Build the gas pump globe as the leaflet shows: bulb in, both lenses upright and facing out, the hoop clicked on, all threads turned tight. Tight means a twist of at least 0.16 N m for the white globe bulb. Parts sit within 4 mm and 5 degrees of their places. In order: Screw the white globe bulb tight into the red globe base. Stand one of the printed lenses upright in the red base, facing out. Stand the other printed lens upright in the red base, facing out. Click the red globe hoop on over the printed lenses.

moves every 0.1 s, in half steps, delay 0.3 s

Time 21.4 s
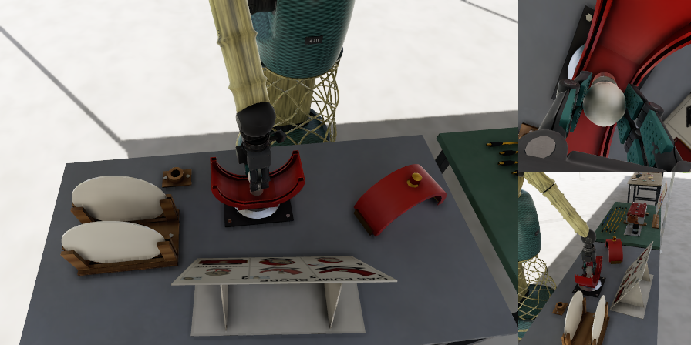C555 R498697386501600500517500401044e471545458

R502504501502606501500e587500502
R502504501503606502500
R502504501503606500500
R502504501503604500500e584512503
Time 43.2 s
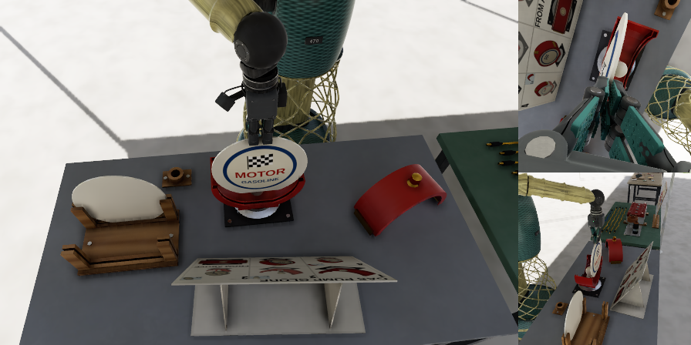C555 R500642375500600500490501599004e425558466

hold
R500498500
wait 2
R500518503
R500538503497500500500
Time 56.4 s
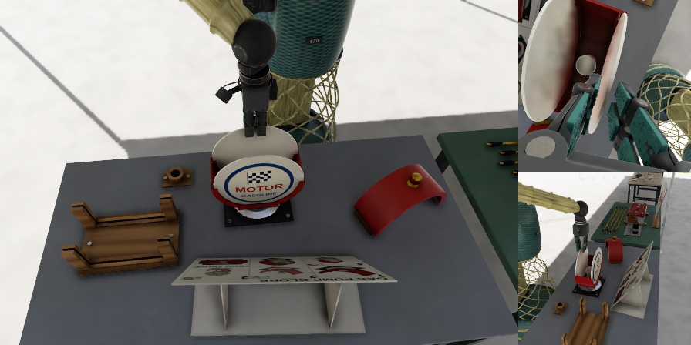C555 R497658397500600501490499599022e416559475

R506448502497498500538
R532440498497496500500
R563452491499492502500
R590478482502492501500e565480459
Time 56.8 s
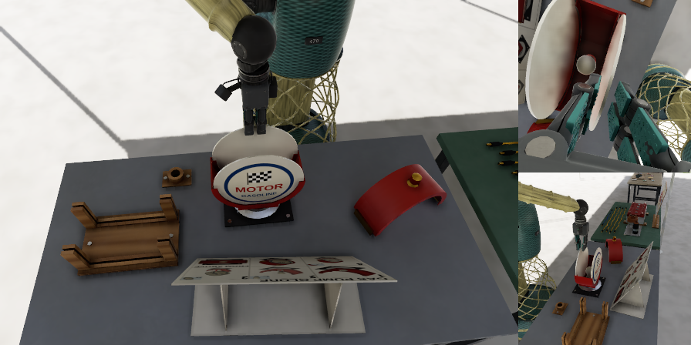C555 R497654397500600501490499599022e416558476

R604500480500492500500e576488445
R609512481500492500500
R610512483498492499500
R613510482500492497500
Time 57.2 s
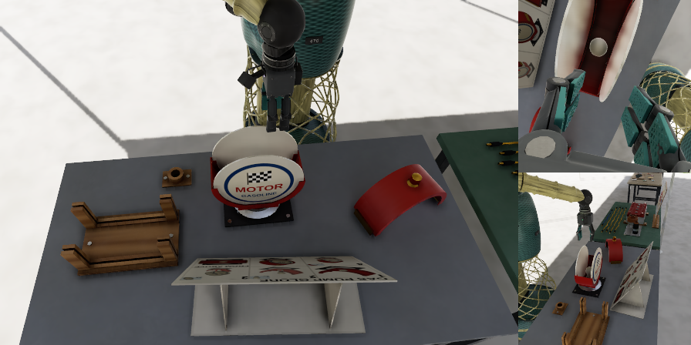C555 R512646395500600500484500599060e425553474

R610510480500492497500e584502449
R609512481500492500500e586506448
R609512481500492500500
R612510481498490499500
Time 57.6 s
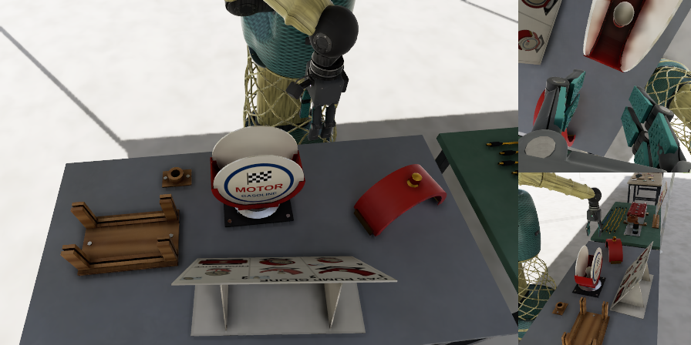C555 R532648392499600500479500598060e444551462

R609510481500490497500
R609510481500492497500
R609512481498492499500e588522462
R610512483498492499500e588528465
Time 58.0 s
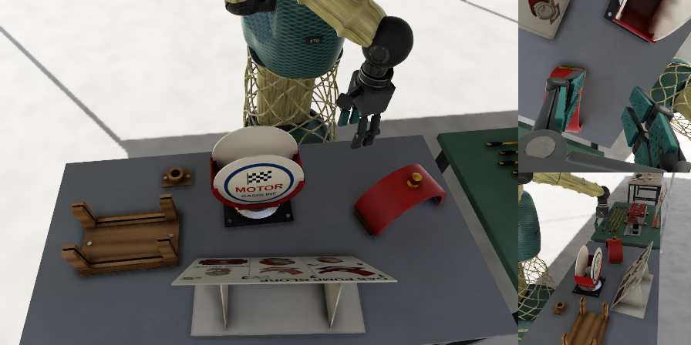C555 R556651387499600500473499596060e464552452

R609514481498492499500e592530468
R604528480498492499500
R596544481498490499500
R575570485498490499500
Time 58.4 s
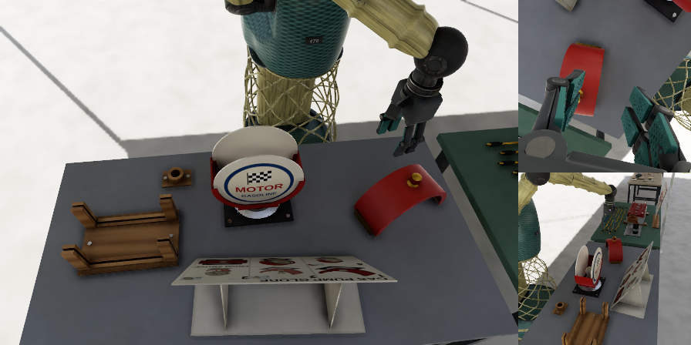C555 R582653383499600501466499594060e483557444

R554586489500490497500
R529578492500492497500
R511560496498494499500e510528480
R500532500e500516487
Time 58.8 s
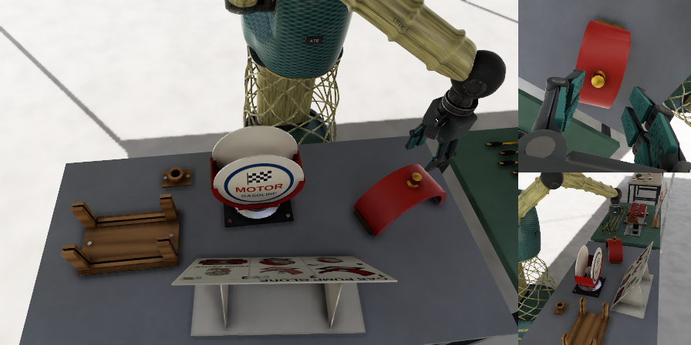C555 R601665380499600500459499591060e502565438

R499510502
hold
hold
R498516499500500500488
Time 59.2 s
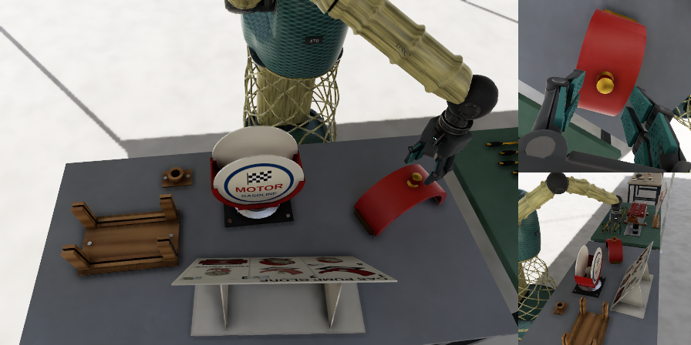C555 R604675379500600500456500590060e507572433

R497532498
R497544498
R497544498
R498540499
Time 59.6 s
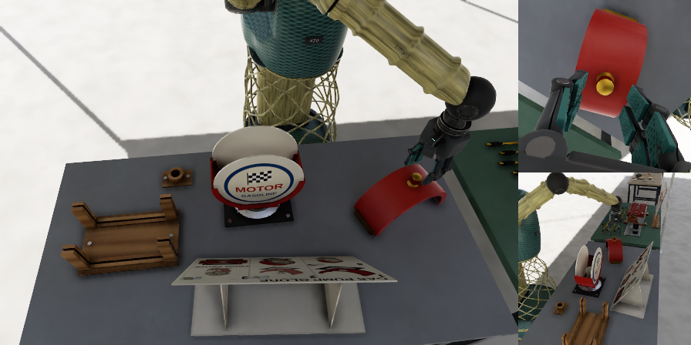C555 R603677379500600500456500590048e506572433

R500530500
R502516501
hold
hold
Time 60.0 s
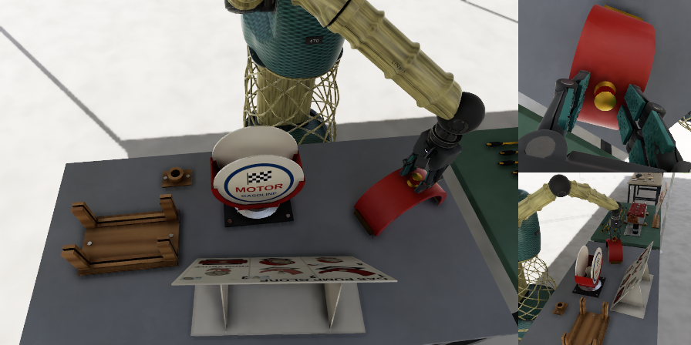C555 R603686378500600500456500590048e508575431

R499500502500500500460
R500500500500500500460
R500500500500500500460
hold
hold
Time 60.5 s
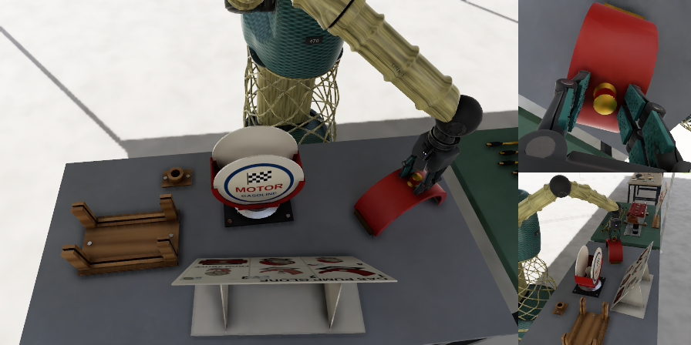C555 R603688379500600500456500590048e508576430

R500500500500500500460
R500500500
hold
hold
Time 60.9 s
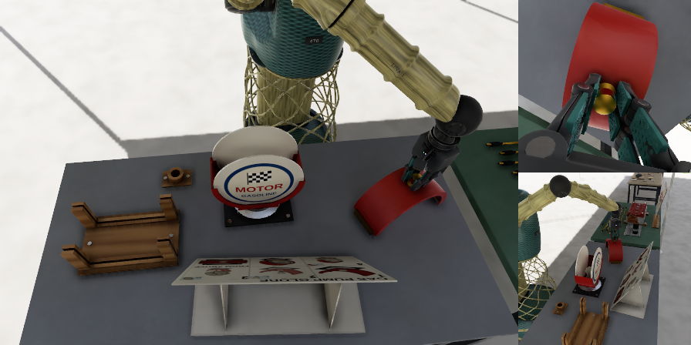C555 R603688379500600500456500590023e508576430

hold
R500472500
R500440500500502500500
R502408501498504499500e484466520
R500392503500506500500e483462525
R498386499500508500500e485460529
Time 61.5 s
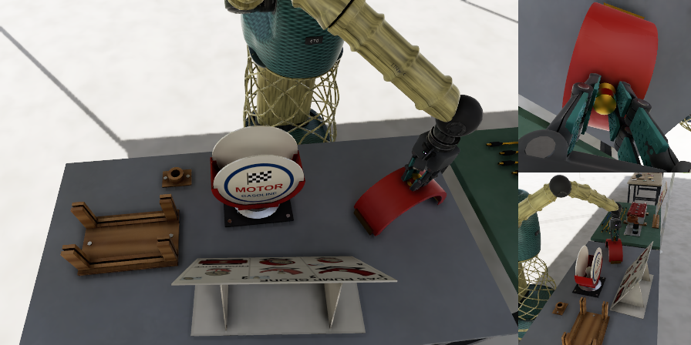C555 R603686379500600500456499590023e508575431

R497388500500508500500e487460530
R486390502500508500500
R472392503500508500500
R452400506500508500500
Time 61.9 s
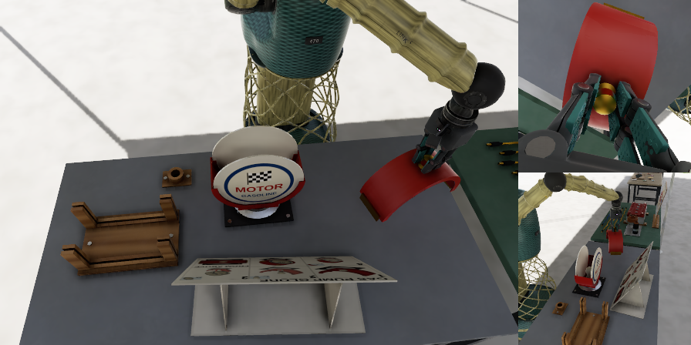C555 R603665379500600500460500592023e505567436

R437412506500508500500
R419426505500508500500e427466529
R408438507500508500500e418472527
R401446506500508500500
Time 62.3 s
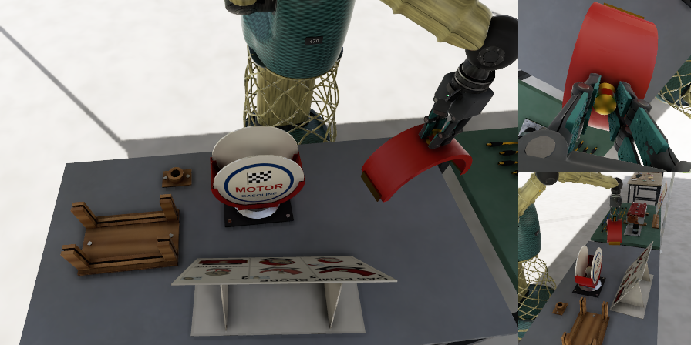C555 R599645379500600500465500594023e498558443

R400450508502506501500
R401452509502506501500
R401454506500508500500
R395458507500508500500e416488536
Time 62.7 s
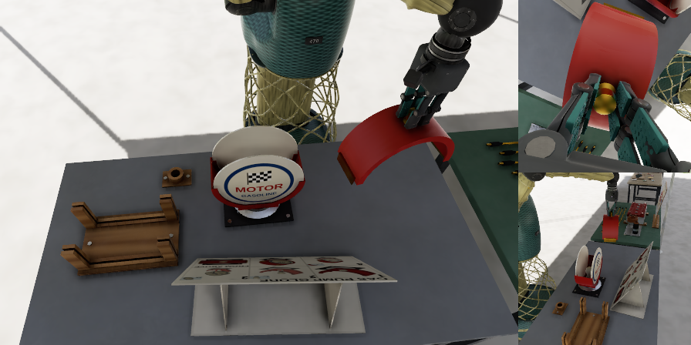C555 R578629380501600500471500596023e481551450

R394464508500506503500e416494533
R393470507500508503500
R393478507500508500500
R391484509500508500500
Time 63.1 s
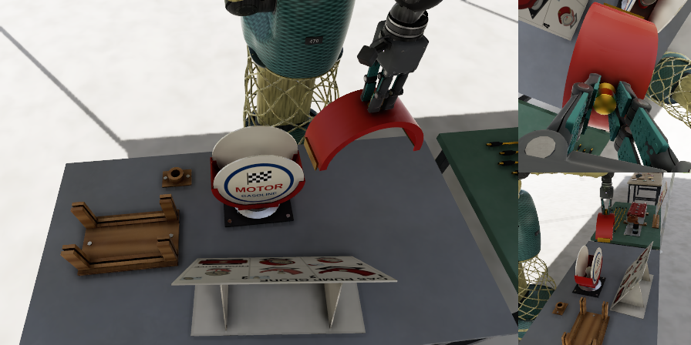C555 R559620382501600500476500597023e464547458

R390490507500508500500
R390494507502508501500e419516535
R390500507502506501500e418522533
R395516507502506501500e424524532
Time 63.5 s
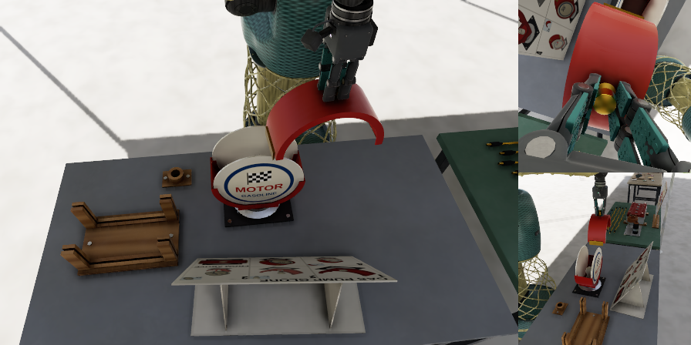C555 R533615384500600500482500598023e446547466

R405536507500506500500e429526526
R432566505e445528512
R458586502500502503500e462528496
R480580500500502503500
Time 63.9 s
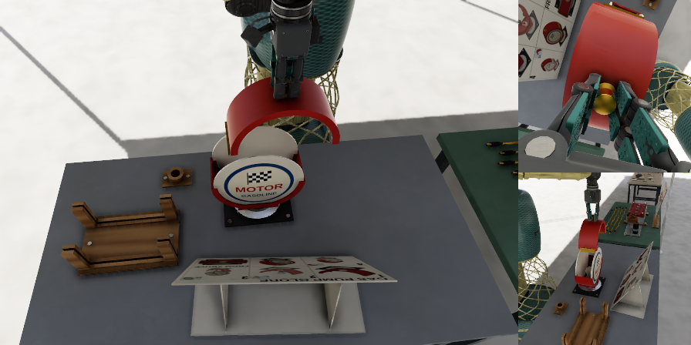C555 R510615385501600500487500599023e428551474

R493556499
R498526503
R500506503
R502498501
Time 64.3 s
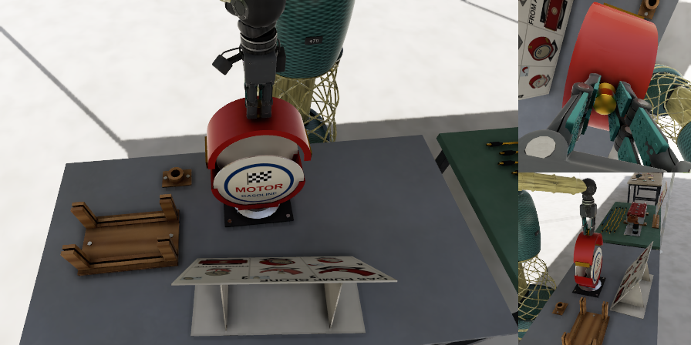C555 R499632386500600500489500599023e419557474

hold
R502502501
R502516501
R502532501
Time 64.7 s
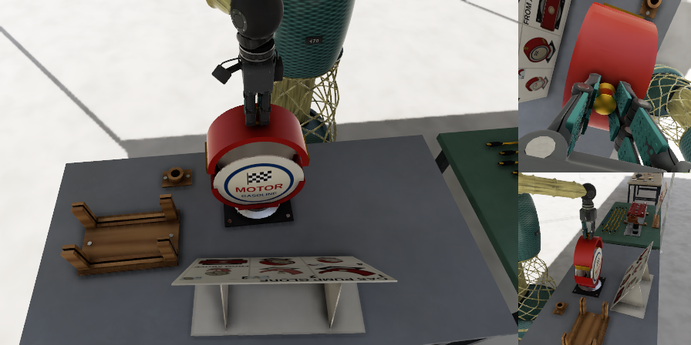C555 R498635386500600500489500599023e418558474

R500542500
R500542500
R502536501
R502530501e496512489
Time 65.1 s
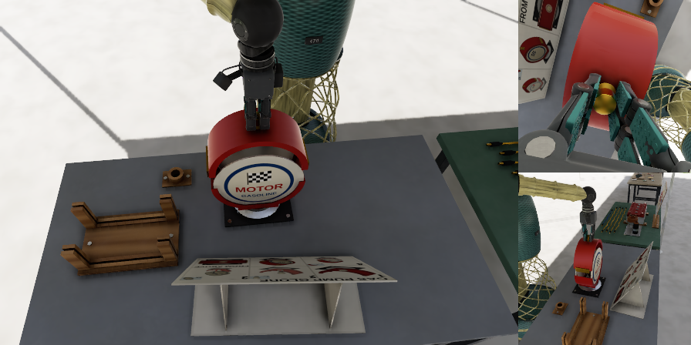C555 R499641386500600500489500599023e418558473

R502524501
R502518501
R502508501
hold
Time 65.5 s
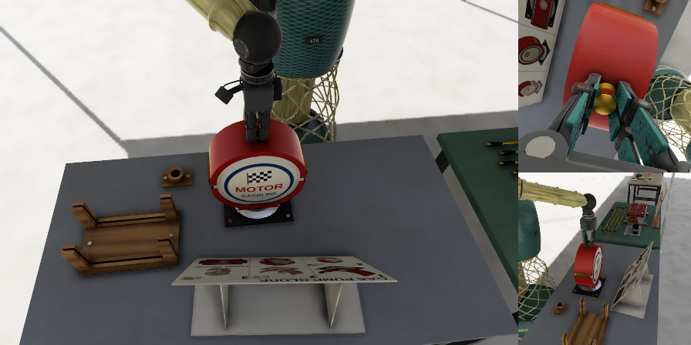C555 R499649386500600500489500599023e418560470

hold
hold
R500504500
R502512501
R502516501
